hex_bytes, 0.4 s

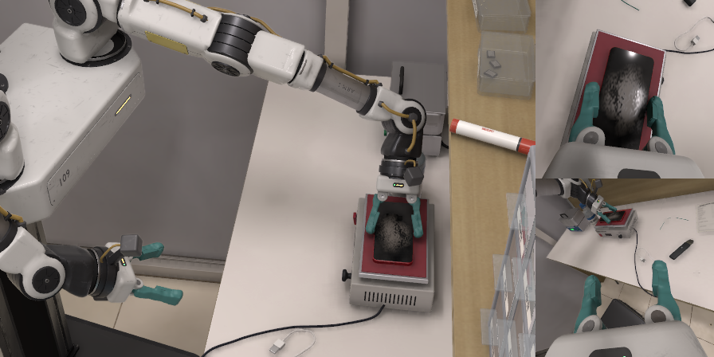R -161 956 864, 78 48 40, 38 14 -92, 72. L 207 1102 1097, -8 78 -62, -99 0 13, 67. Camera 1198, -1 67 74, 100 1 0

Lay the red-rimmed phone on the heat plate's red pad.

84B789B3870877C7D48417FB805800800800800000
